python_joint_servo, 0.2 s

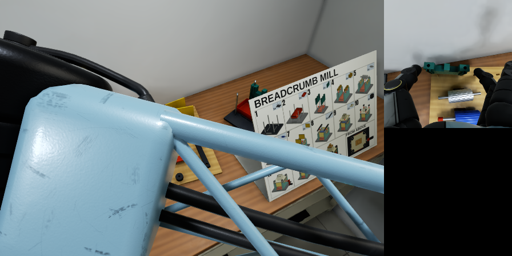R joints -57 71 -43 72 12 22 142, 912 407 108, 62 -18 -77, -26 -96 1, 127, tips 0 -76 176, 30 125 157, 0 74 178, -30 122 159. Torso joints 625. Base. Camera 220 311 653, 62 -25 -74, -45 -89 -8
arm.servo_j([-0.987, 1.238, -0.742, 1.264, 0.213, 0.384, 2.477])
arm.gripper.move(0.127)
arm.move_thumb(0.000, -0.076, 0.176)
arm.move_index(0.030, 0.125, 0.157)
arm.move_middle(0.000, 0.074, 0.178)
arm.move_ring(-0.030, 0.122, 0.159)
torso.move(0.625)
base.move(0.000, 0.000, 0.000)

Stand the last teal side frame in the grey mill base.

arm.servo_j([-0.969, 1.259, -0.737, 1.237, 0.217, 0.380, 2.475])
arm.move_middle(0.000, 0.075, 0.179)
arm.move_ring(-0.030, 0.126, 0.156)
